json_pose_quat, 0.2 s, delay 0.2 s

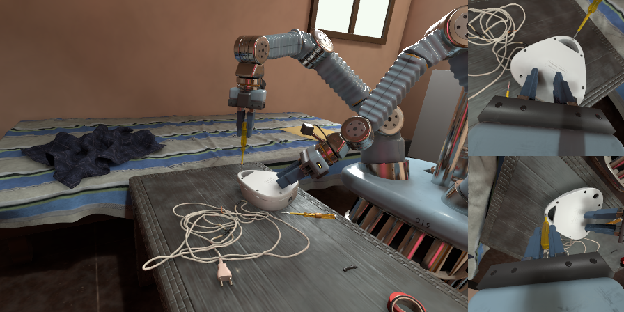R 583 -254 570, 0 0 -100, -71 70 0, 16. L 519 -134 463, 60 -44 -66, -59 -81 0, 33. Camera 964 404 763, -44 -83 -33, -89 45 6
{"right": {"position": [0.583, -0.254, 0.570], "rotation": [0.002, -0.387, 0.922, -0.001], "gripper": 0.016}, "left": {"position": [0.519, -0.134, 0.463], "rotation": [0.128, 0.866, -0.284, 0.391], "gripper": 0.033}}

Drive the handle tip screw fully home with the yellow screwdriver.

{"right": {"position": [0.584, -0.254, 0.567], "rotation": [0.000, 0.128, 0.992, -0.001], "gripper": 0.000}, "left": {"position": [0.519, -0.133, 0.460], "rotation": [0.126, 0.867, -0.285, 0.388]}}
